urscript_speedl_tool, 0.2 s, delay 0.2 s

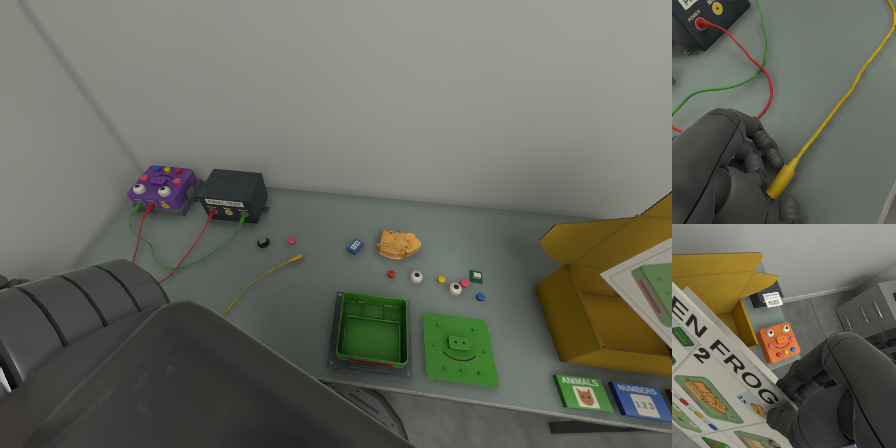R 516 92 7, -20 97 -11, 85 23 48, 0, tips 16 41 124, 21 53 125, 4 51 124, -12 49 122, -27 51 108. L -558 668 250, 15 98 -14, -67 0 -74, 14, tips 17 -26 107, 18 -66 108, 6 -44 74, -10 -41 66, -21 -40 59. Base. Head 30 52. Camera 664, 0 79 62, 100 0 0

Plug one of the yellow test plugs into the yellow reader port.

speedl(in_tool([0.000, 0.000, 0.000, 0.00, 0.00, 0.00]), a=5) # right
rq_move(255) # right
set_thumb([0.006, 0.000, 0.000]) # right
set_index([0.000, 0.000, 0.000]) # right
set_middle([0.000, 0.000, 0.000]) # right
set_ring([0.000, 0.000, 0.000]) # right
set_little([0.000, 0.000, 0.000]) # right
speedl(in_tool([0.013, -0.001, -0.057, 0.05, 0.00, -0.25]), a=5) # left
rq_move(219) # left
set_thumb([0.005, 0.005, -0.004]) # left
set_index([0.003, -0.005, 0.000]) # left
set_middle([0.000, 0.000, 0.000]) # left
set_ring([0.000, 0.000, 0.000]) # left
set_little([0.000, 0.000, 0.000]) # left
set_base([0.000, 0.000, 0.00])
set_head([0.00, 0.00])
